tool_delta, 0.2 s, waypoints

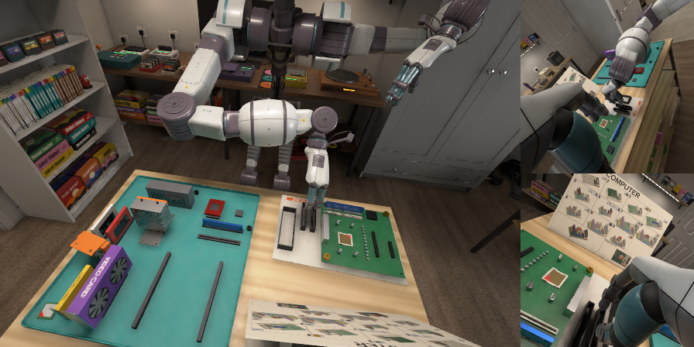R 211 592 537, 0 100 -7, -21 -7 -98, 20, tips 21 38 153, 34 79 154, 9 78 154. L 484 309 760, -1 100 0, 75 1 66, 119, tips 21 12 152, 34 -127 155, 9 -129 155. Base. Camera 694, 4 67 74, 100 -7 0

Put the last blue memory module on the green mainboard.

R450522501501500500499t500500500i500500500m500500499 L500500500500500500500t501500500i500498500m500499500 B500500500
